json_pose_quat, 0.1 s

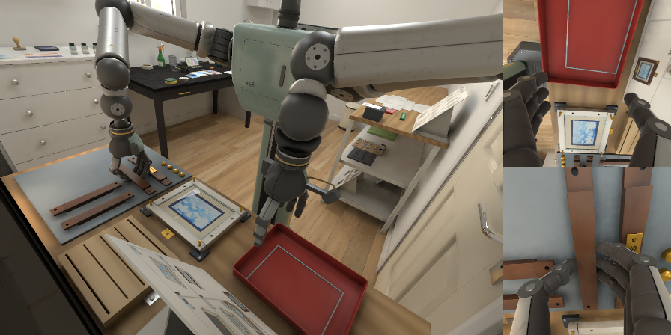R 492 -232 26, -1 -1 -100, -100 -1 1, 25, tips 0 -23 145, 23 20 147, 0 20 147, -23 20 147. L 443 272 143, 1 0 -100, 100 1 1, 105, tips 0 62 145, 23 -60 147, 0 -61 146, -23 -60 147. Base. Camera 763 404 498, -69 -46 -56, -60 79 11
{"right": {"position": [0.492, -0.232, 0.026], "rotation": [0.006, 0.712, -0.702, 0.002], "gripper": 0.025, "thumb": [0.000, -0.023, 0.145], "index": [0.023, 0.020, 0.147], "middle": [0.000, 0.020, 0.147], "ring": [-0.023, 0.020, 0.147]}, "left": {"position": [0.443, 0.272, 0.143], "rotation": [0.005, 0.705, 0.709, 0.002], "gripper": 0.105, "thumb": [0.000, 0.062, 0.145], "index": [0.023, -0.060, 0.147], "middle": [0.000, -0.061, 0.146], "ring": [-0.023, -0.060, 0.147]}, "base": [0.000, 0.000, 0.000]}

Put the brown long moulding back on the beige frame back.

{"right": {"rotation": [0.006, 0.712, -0.703, 0.003], "gripper": 0.010, "thumb": [0.000, -0.020, 0.145], "index": [0.023, 0.019, 0.146], "middle": [0.000, 0.017, 0.147], "ring": [-0.023, 0.018, 0.146]}, "left": {"middle": [0.000, -0.061, 0.147]}}
